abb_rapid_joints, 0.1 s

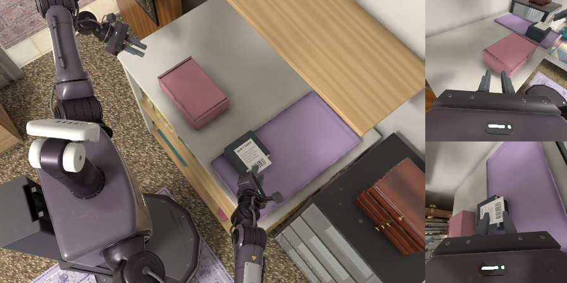R joints 63 63 -87 124 -18 -22 -52, 492 -54 125, 57 60 -57, 16 -75 -64, 29. L joints 156 59 105 93 80 31 -78, 317 531 154, 70 -50 -51, -59 -81 0, 22. Torso joints 687. Base. Camera 210 -328 1312, 15 34 -93, 91 -42 0
T_ROB_R: MoveAbsJ [62.6,62.7,-87.1,123.9,-18.2,-21.8,-52.2], vmax, fine, tool0;
T_ROB_R: g_MoveTo 29.2;
T_ROB_L: MoveAbsJ [155.7,59.3,104.7,92.8,80.4,31.2,-77.7], vmax, fine, tool0;
T_ROB_L: g_MoveTo 22.3;
Set_torso [686.5];
Set_base [0.0,0.0,0.0];

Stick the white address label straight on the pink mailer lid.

T_ROB_R: MoveAbsJ [62.2,63.1,-87.1,123.6,-17.6,-21.4,-52.2], vmax, fine, tool0;
